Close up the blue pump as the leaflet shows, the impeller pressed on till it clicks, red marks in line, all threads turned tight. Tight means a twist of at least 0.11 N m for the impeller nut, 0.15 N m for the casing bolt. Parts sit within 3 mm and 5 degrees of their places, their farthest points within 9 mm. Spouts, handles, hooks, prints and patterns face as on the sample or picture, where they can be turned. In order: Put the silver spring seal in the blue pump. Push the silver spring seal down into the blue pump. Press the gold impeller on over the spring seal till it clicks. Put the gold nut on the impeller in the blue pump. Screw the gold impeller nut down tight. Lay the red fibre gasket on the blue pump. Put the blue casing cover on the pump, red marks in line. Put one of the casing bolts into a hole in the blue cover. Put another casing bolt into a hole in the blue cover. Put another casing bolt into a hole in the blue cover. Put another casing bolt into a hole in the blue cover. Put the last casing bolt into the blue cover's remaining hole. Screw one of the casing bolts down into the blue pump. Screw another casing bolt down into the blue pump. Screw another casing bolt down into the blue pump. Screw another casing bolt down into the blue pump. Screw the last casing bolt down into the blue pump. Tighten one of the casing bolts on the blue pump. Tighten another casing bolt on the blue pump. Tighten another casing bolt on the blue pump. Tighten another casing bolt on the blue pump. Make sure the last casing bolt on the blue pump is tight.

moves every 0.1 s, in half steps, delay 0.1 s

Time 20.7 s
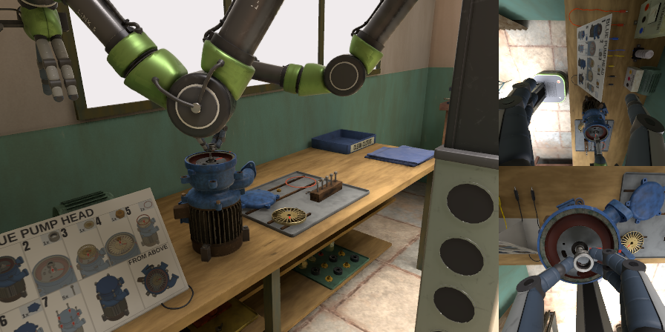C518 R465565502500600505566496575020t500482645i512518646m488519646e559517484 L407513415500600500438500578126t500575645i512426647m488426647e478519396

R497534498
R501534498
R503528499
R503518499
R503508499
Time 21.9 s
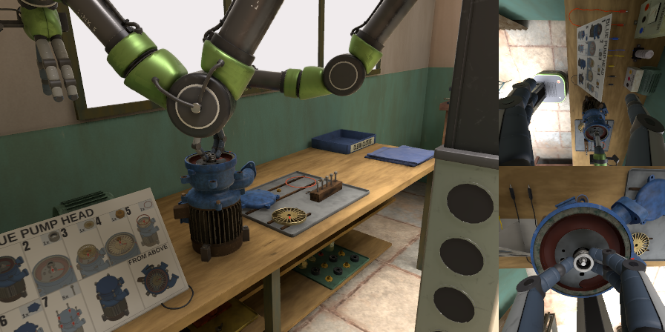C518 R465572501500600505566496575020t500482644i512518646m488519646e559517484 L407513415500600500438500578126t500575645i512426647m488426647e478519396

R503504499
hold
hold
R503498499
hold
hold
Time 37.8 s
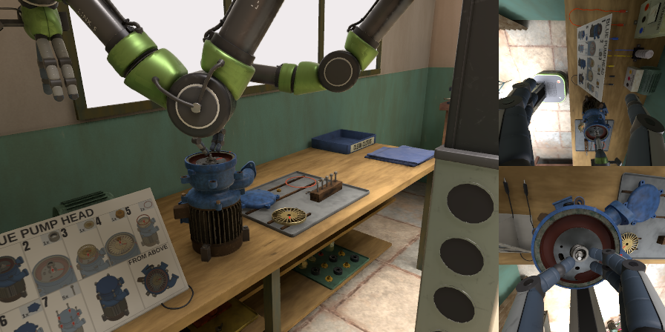C518 R465567502505600508561491579020t500481645i512518646m488519647e555514485 L407513415500600500438500578126t500575645i512426647m488426647e478519396

hold
hold
hold
Rt500495502i500504502m500504501
Rt500480505i500520505m500520504
Rt500462504i500535504m500539504
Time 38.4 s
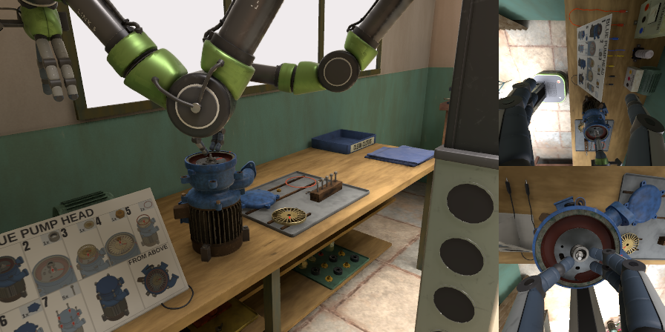C518 R465567502505600507561491579031t500475648i512524649m488523648e555514485 L407513415500600500438500578126t500575645i512426647m488426647e478519396

Rt500452499i500547499m500546500
Rt500463496i500537496m500536496
Rt500478495i500524495m500522495
hold
hold
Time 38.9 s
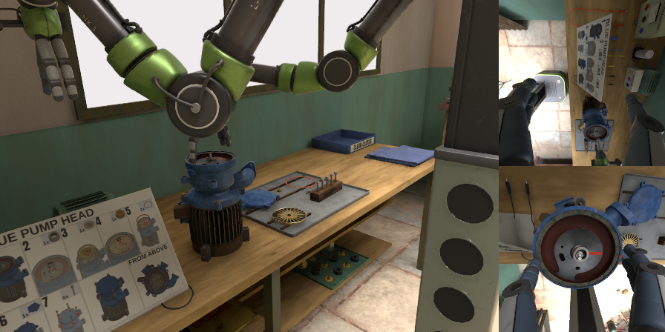C518 R465567503505600507561491579126t500426646i512572647m488572647e555514485 L407513415500600500438500578126t500575645i512426647m488426647e478519396

Rt500500499i500500499m500500499
Rt500509500i500491500m500491500
Rt500512500i500488500m500489500
Rt500511500i500489500m500489500
Rt500510499i500490499m500490499
Rt500511499i500489499m500490499
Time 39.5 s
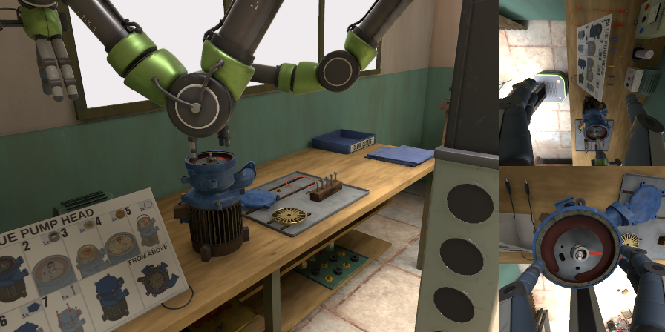C518 R465567503505600507561491579106t500438646i512560647m488561647e555514485 L407513415500600500438500578126t500575645i512426647m488426647e478519396

Rt500511500i500489500m500490500
Rt500512500i500488499m500488500
Rt500513495i500487494m500488496
Rt500512491i500488490m500488492
Rt500513485i500487486m500487486
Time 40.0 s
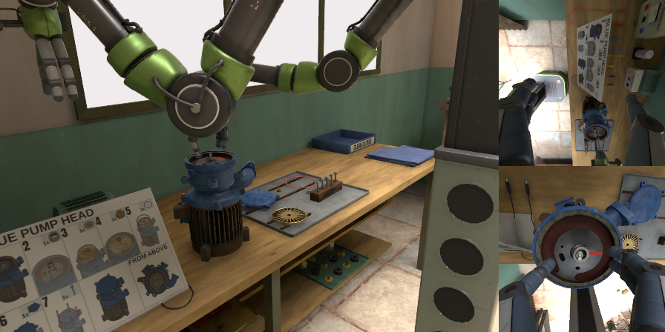C518 R465567503505600507561491579069t500456643i512541643m488543645e555514485 L407513415500600500438500578126t500575645i512426647m488426647e478519396

Rt500512488i500489489m500488487
Rt500504498i500501500m500500499
Rt500504499i500498499m500499500
Rt500503498i500497498m500497498
Rt500502496i500497496m500497495
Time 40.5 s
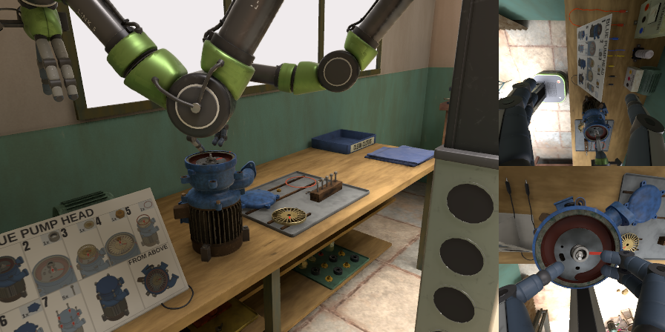C518 R465567503505600507561491579048t500468633i512532634m488533635e555514485 L407513415500600500438500578126t500575645i512426647m488426647e478519396

Rt500501498i500498498m500498497
Rt500501499i500499499m500498498
hold
Rm500498500
Ri500499500m500499500
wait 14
R503500499
R504504498
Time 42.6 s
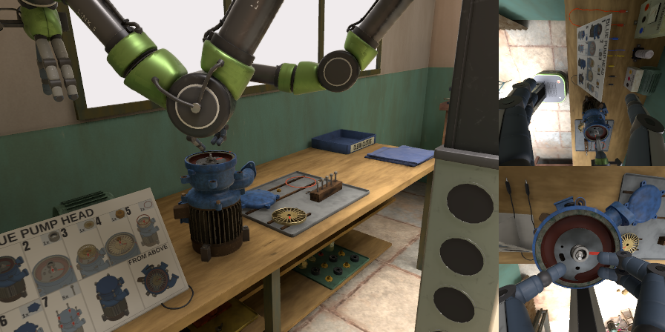C518 R465567502505600507561491579040t500471629i512528630m488528631e555514485 L407513415500600500438500578126t500575645i512426647m488426647e478519396

R504506498
R504508498
R504508500
R503508499
R503508499
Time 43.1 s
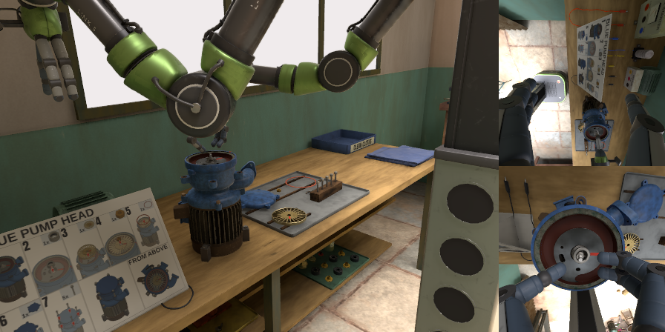C518 R465569502505600507561491579040t500471629i512528630m488528631e555515485 L407513415500600500438500578126t500575645i512426647m488426647e478519396

R503508499
R503508499500498500500
R503508499
R503506499
R503504499
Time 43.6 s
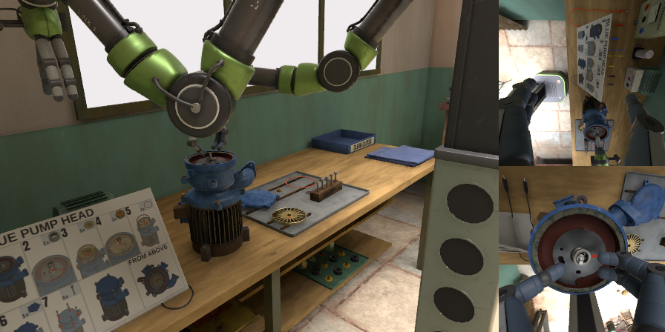C518 R465571502505600507560491579040t500471629i512528630m488528631e555514485 L407513415500600500438500578126t500575645i512426647m488426647e478519396

hold
R504500500
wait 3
Rt500501500i500499500m500498500
R503502499t500502500m500499500
R503506499t500501500
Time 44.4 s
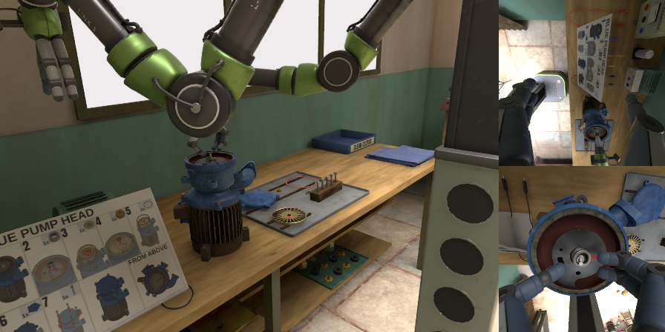C518 R465571502505600507560491579039t500472629i512527630m488527630e555515485 L407513415500600500438500578126t500575645i512426647m488426647e478519396

R503512499t500503499i500498499m500498499
R503514499t500501500i500499500m500499500
R503514499t500503500i500498500m500498500
R504512500t500500501i500500501m500500501
R504512500i500499500
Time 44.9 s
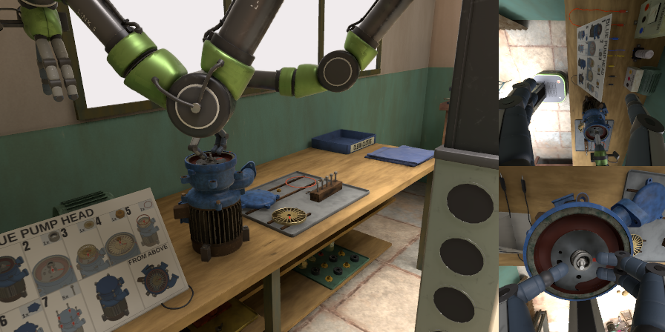C518 R465574502505600507560491579034t500474629i512526630m488526630e555514485 L407513415500600500438500578126t500575645i512426647m488426647e478519396

R504512500
R503510499
R503508499m500499500
R503506499
hold
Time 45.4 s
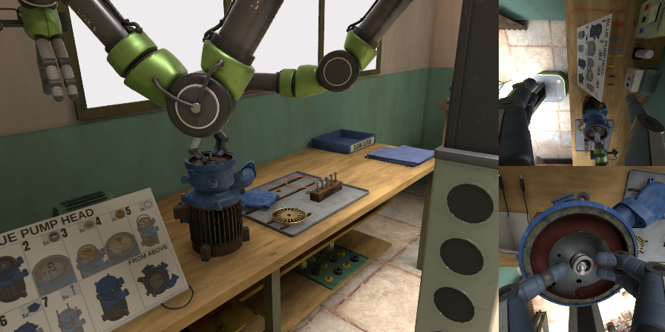C518 R465576502505600507560491579034t500474629i512525630m488525631e555514485 L407513415500600500438500578126t500575645i512426647m488426647e478519396

R503498499
hold
hold
Rt500498501
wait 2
R504498500t500503500i500497501m500496500
Rt500505500i500495501m500495500
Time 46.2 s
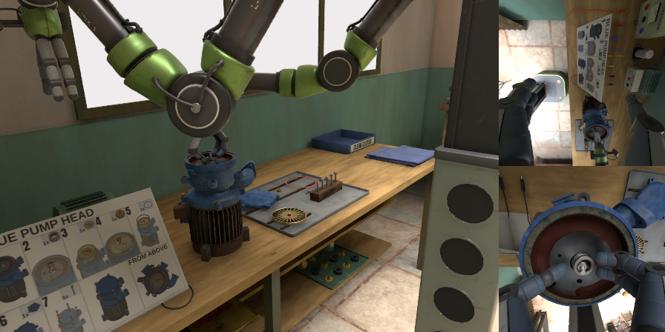C518 R465576502505600507560491579035t500473630i512525630m488525631e555514485 L407513415500600500438500578126t500575645i512426647m488426647e478519396

R504498500t500505500m500495500
Rt500505500i500495500m500495500
Rt500505500i500494500m500495500
Rt500505500i500494500m500495500
Rt500501499i500499499m500499499
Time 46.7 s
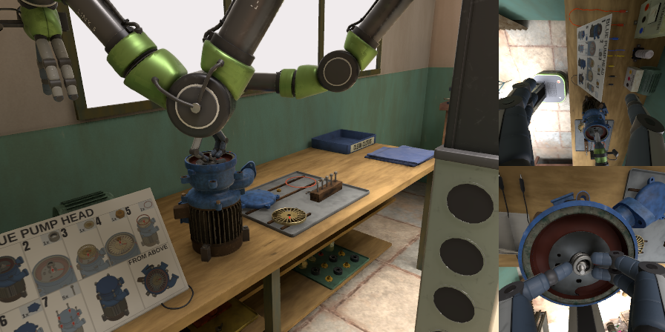C518 R465576502505600507560491579022t500480630i512519631m488519631e555514485 L407513415500600500438500578126t500575645i512426647m488426647e478519396

Rt500505496i500496497m500495497
Rt500511493i500492495m500492495
Rt500514492i500489494m500489494
hold
Rt500512494i500488494m500488494
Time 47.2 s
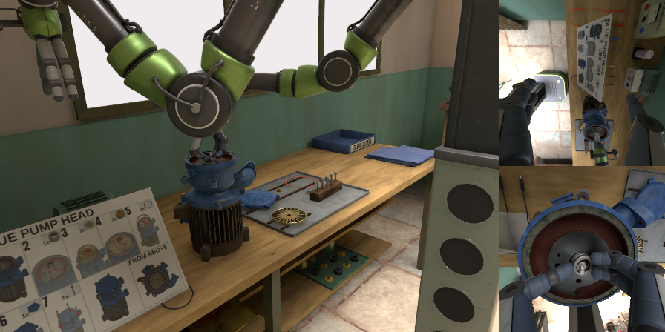C518 R465576502505600507560491579020t500482628i512519631m488519631e555514485 L407513415500600500438500578126t500575645i512426647m488426647e478519396

hold
hold
Rt500511494
hold
hold
hold
R503496499
hold
R504494498
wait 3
R501496498504500498500
R501494498507500493500t500511495i500487492m500487493
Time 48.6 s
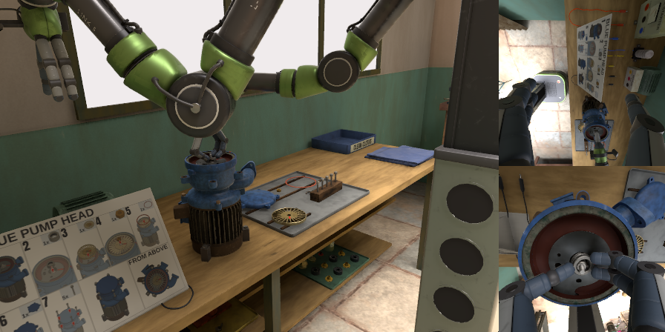C518 R465576502506600507560491579020t500482628i512519631m488519631e555514485 L407513415500600500438500578126t500575645i512426647m488426647e478519396

R500494496511500490500
R500494496514500490500
R500494496515500488500
R500494496517500487500
R500494496518500486500
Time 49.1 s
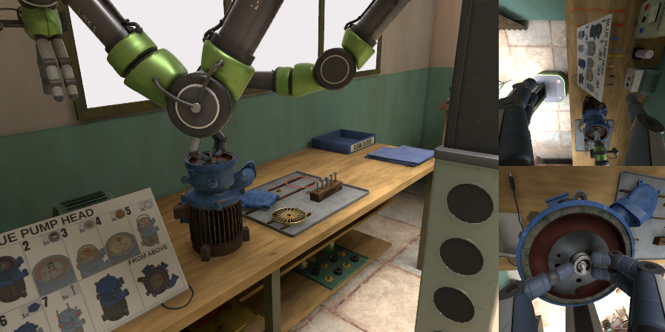C518 R465576502513598516559480578020t500482628i512519631m488519631e551512483 L407513415500600500438500578126t500575645i512426647m488426647e478519396

R500494496516500486500
R500494496511500490500
hold
Rt500510496m500487492
hold
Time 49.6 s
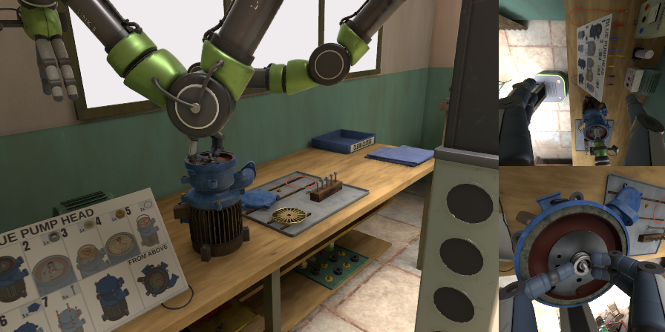C518 R465576502520595524558469576020t500482628i512519631m488519632e548510482 L407513415500600500438500578126t500575645i512426647m488426647e478519396

hold
R503498499
hold
hold
hold
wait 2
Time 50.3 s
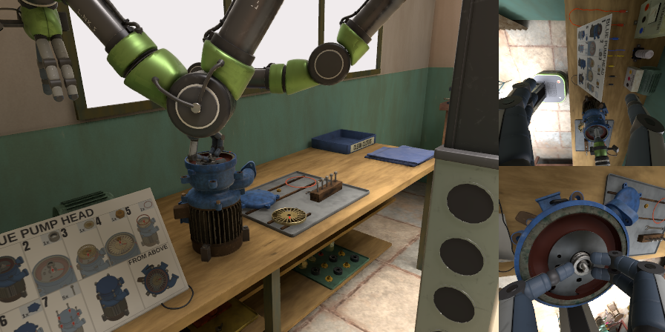C518 R465575502520595524558469576020t500482629i512519631m488519632e548510482 L407513415500600500438500578126t500575645i512426647m488426647e478519396

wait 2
Rt500507497i500490494m500490494
Rt500502500i500497499m500497499
Rt500499500i500501500m500501500
Rt500498500i500502500m500503500
Rt500496500i500504500m500504500
Ri500504500m500504500
Rt500497500
Rt500497500
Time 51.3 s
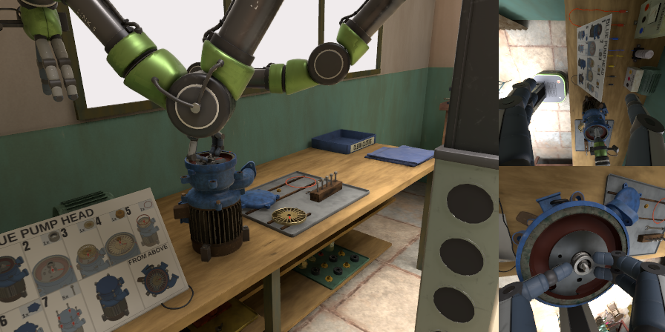C518 R465575502520595524558469576028t500478629i512523632m488524632e548510482 L407513415500600500438500578126t500575645i512426647m488426647e478519396

hold
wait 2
R503496499498502503500
R503492499493504507500
R504488500487506513500
R505486503482508517500i500500499m500500499
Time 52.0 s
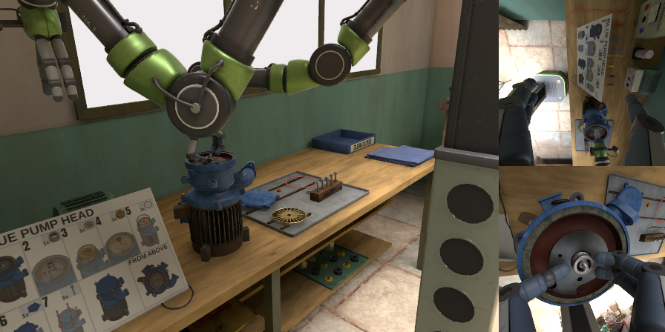C518 R464575502517596520560473576031t500476629i512524632m488524632e550511482 L407513415500600500438500578126t500575645i512426647m488426647e478519396

R507486504478510520500i500499499m500499499
R505486503478512520500t500500501
R506488501482510517500
R504488500486508515500
R504492500488506511500
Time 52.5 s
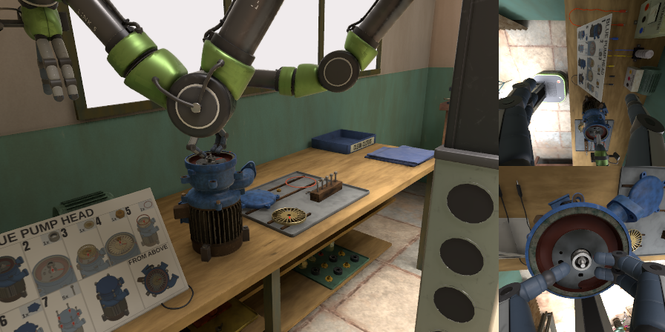C518 R465572502506600506567491574030t500476630i512523631m488523631e556515484 L407513415500600500438500578126t500575645i512426647m488426647e478519396

R503494499492504509500
R503496499
hold
hold
hold
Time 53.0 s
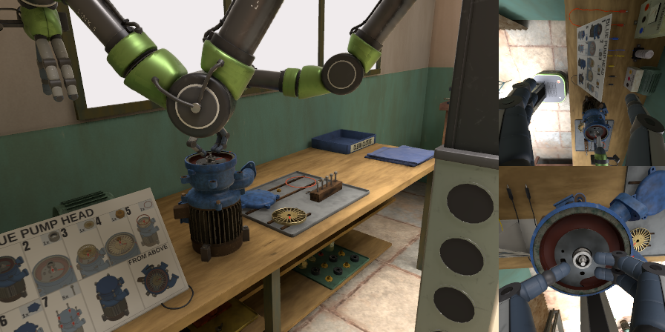C518 R465572502502600503569497573030t500476630i512523631m488523631e558516485 L407513415500600500438500578126t500575645i512426647m488426647e478519396

R503498499500502500500t500505500i500495500m500495500
R503498499501502498500t500506500i500494500m500494500
R503500499501504498500t500504498i500497499m500497499
Rt500503500i500497500m500497500
R503500499501504498500t500505500i500495500m500495500
R503500499502502497500t500504501
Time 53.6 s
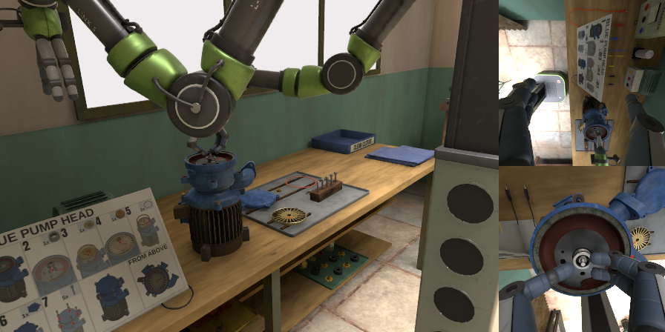C518 R465572502503600503570495571018t500482629i512517631m488518631e558516484 L407513415500600500438500578126t500575645i512426647m488426647e478519396

Rt500504500i500495500m500495500
R503498499501502498500t500504498i500497498m500497498
R503498499501502498500t500509495i500493497m500493497
Rt500502499i500498499m500498499
R503502499t500504498i500496499m500496499
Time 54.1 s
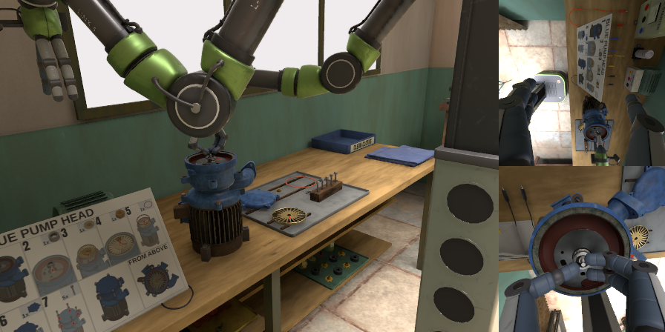C518 R464572502505600504571493570002t500491626i512510629m488510629e557516484 L407513415500600500438500578126t500575645i512426647m488426647e478519396

R503504499t500496503i500502502m500502502
R503506499
R503506499
R503508499
R503506499
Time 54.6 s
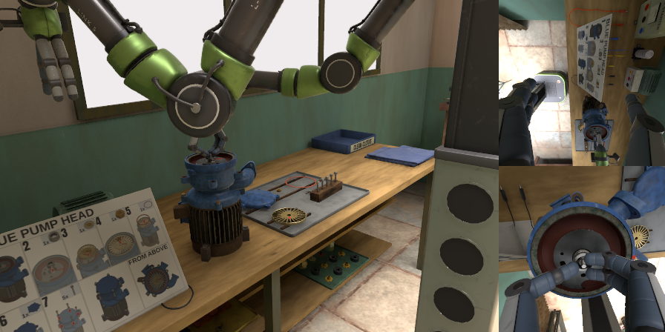C518 R464573502505600504571493570007t500488629i512512630m488512631e557516484 L407513415500600500438500578126t500575645i512426647m488426647e478519396

hold
Rt500499501
hold
Rt500498502
hold
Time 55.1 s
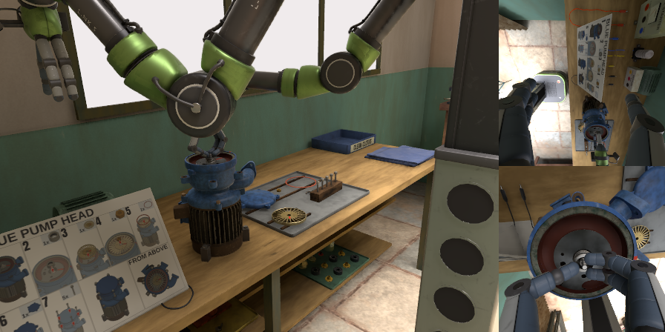C518 R464574501505600504571493570007t500488629i512512631m488512631e557515484 L407513415500600500438500578126t500575645i512426647m488426647e478519396

R504502500
hold
R504506500t500498502
R504512500499500502500
R504516500498500503500t500497502
R506516501
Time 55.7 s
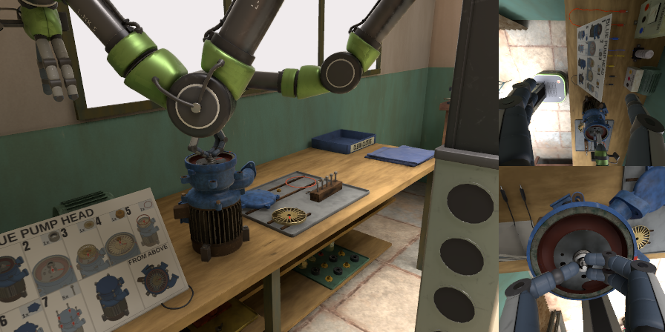C518 R464574502504600504571494570006t500489628i512512631m488512631e557516484 L407513415500600500438500578126t500575645i512426647m488426647e478519396

R504516500
R504516500t500494504
R504516500
R504518500t500492506
R506518501
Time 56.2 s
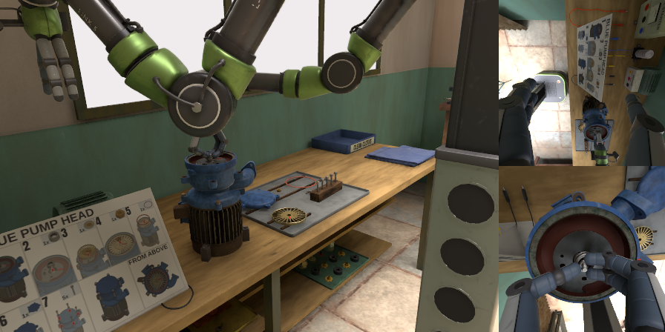C518 R464575502503600503571496570005t500490627i512512631m488512631e557516485 L407513415500600500438500578126t500575645i512426647m488426647e478519396

Rt500491507
R506516501t500491507
R504516500t500491507
R506518499t500490506
R506516499t500490506
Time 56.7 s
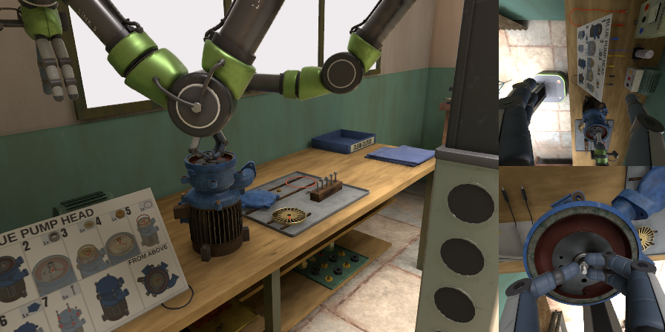C518 R464576502503600503571496570007t500488629i512512631m488512631e557516485 L407513415500600500438500578126t500575645i512426647m488426647e478519396

hold
hold
R506512499
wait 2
R506514499
R506520499
R506524499
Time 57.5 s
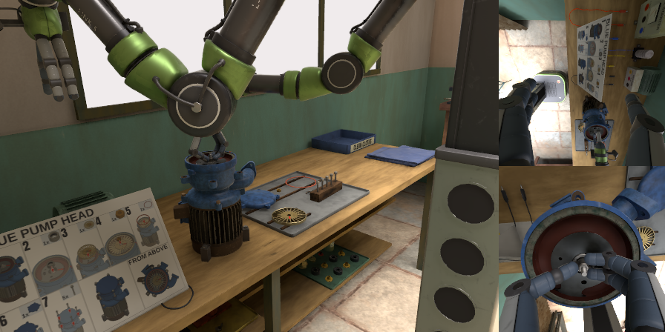C518 R464577502503600503571496570008t500487630i512512631m488512631e557516485 L407513415500600500438500578126t500575645i512426647m488426647e478519396

R506526499
R506526501m500499500
R506526501m500499500
hold
R507528500
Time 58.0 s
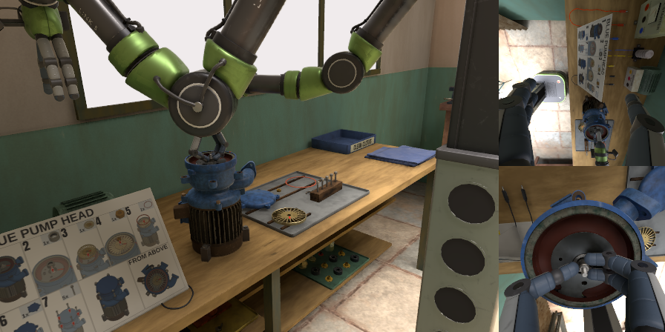C518 R464577502502600503571496570007t500488628i512512630m488512630e557516485 L408512415500600500438500578126t500575645i512426647m488426647e478519396

Rt500490507
hold
Ri500501501
hold
Rt500489508m500499501
hold
R501500503500500500500t500483507i500506501m500504501
R503500502499502497500t500472506i500516501m500514501
R504498500500502496500t500462505i500525501m500522502
R505484496t500459502i500517501m500518501
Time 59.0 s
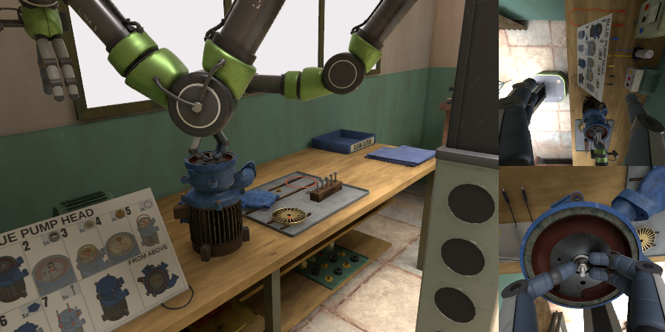C518 R464576503502600503572497570033t500474631i512525632m488523632e557516485 L407513416500600500438500578126t500575645i512426647m488426647e478519396

R506470494t500467500m500510501
R506456494t500481498i500501500m500503500
R504444498t500503498
R507450500t500510497
R506462501t500510497
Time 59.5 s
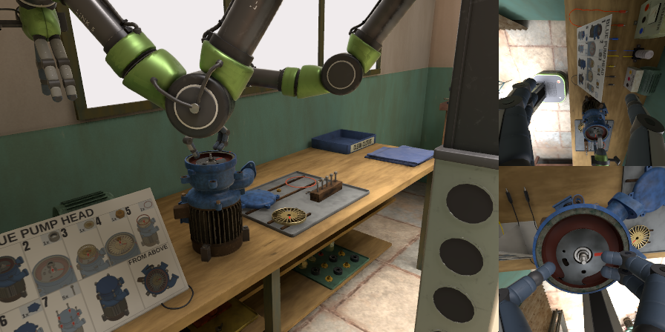C518 R464568502504600503572495570058t500458632i512533632m488533632e558516484 L407513415500600500438500578126t500575645i512426647m488426647e478519396

Rt500508498
hold
R503496499t500502500
hold
hold
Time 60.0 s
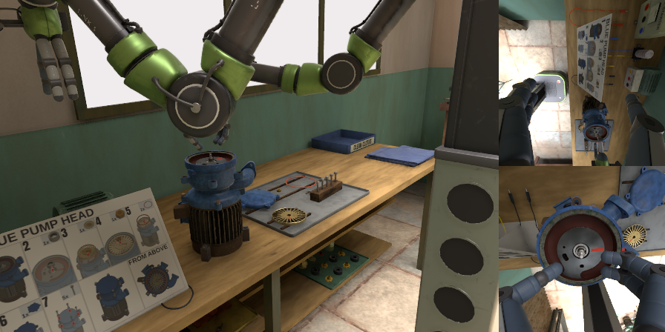C518 R465566502504600503572495570050t500466631i512533632m488533632e557516484 L407513415500600500438500578126t500575645i512426647m488426647e478519396

hold
hold
hold
R504502500
hold
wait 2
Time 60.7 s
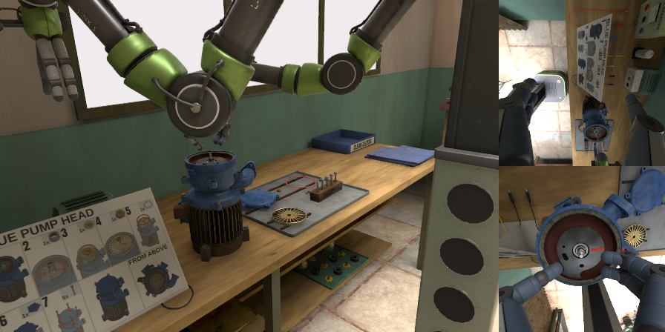C518 R465566502504600503572495570050t500466631i512533632m488533632e558516484 L407513415500600500438500578126t500575645i512426647m488426647e478519396

hold
Rt500498502i500502502m500502502
Rt500489509i500511509m500511509
Rt500474515i500525515m500526515
Rt500466512i500532512m500533512
Rt500472506i500528506m500528506
hold
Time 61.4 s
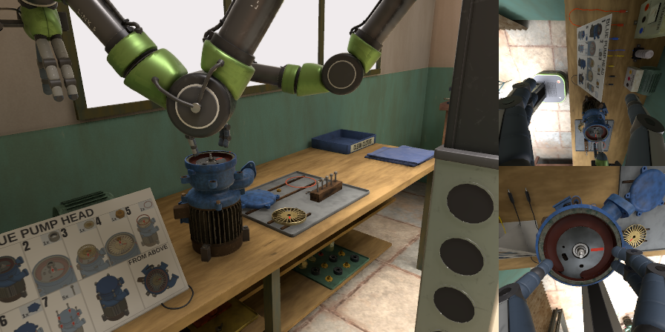C518 R465566502504600503572495570109t500436646i512562647m488562647e558516484 L407513415500600500438500578126t500575645i512426647m488426647e478519396

Rt500493499i500508499m500507499
Ri500503500
hold
R508492503t500499500m500501500
R515484507500502500500
R537480521500508500500
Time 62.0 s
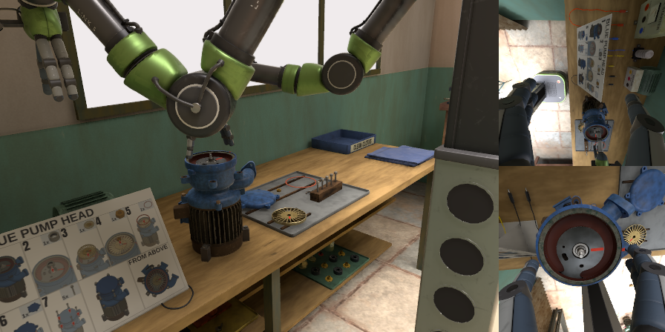C518 R465566502504600503572495570126t500425645i512574647m488574646e558516484 L407513415500600500438500578126t500575645i512426647m488426647e478519396

R567484537499516502500
R594492554501526503500
R613498564501534503500
R620498568501540503500
R620498568499544502500
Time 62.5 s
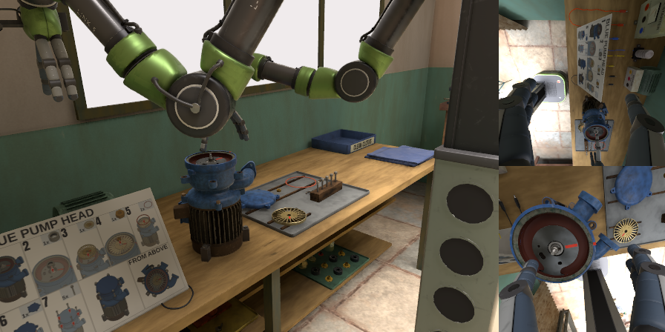C518 R480564511503600503582496558126t500425645i512574647m488574647e573524484 L407513415500600500438500578126t500575645i512426647m488426647e478519396

R614498566500546500500
R609500563500548500500
R604504560502548501500
R602514556502548501500
R595528552502546501500
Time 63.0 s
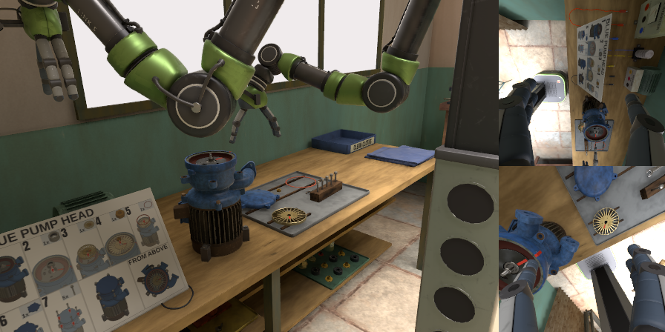C518 R503564525502600502596498528126t500425645i512574647m488574647e589530481 L407513415500600500438500578126t500575645i512426647m488426647e478519396

R588544548500546500500
R573564541499548502500
R555584532501548503500
R540600523502548501500
R530612516502548501500
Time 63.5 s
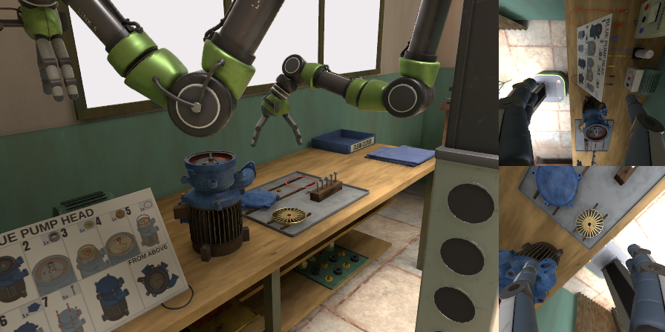C518 R518576534501600500600499494126t500425645i512574647m488574647e600532475 L407513415500600500438500578126t500575645i512426647m488426647e478519396

R528618512502548501500
R526626511501546503500
R528628512501544503500
R527628514501540503500
R525618513500534500500
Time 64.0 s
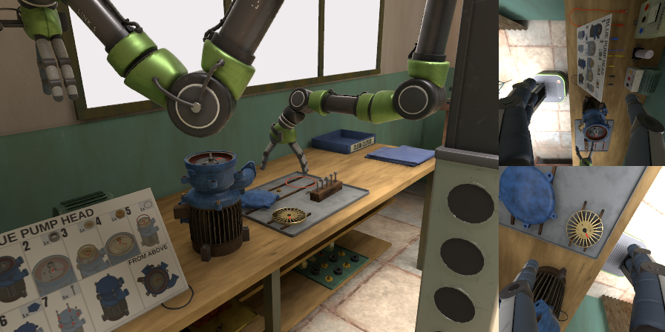C518 R523601537501600500592499462126t500425645i512574647m488574647e602532472 L407513415500600500438500578126t500575645i512426647m488426647e478519396

R521602511500526500500
R516578508502518501500
R514556504502510501500
R511536502
hold
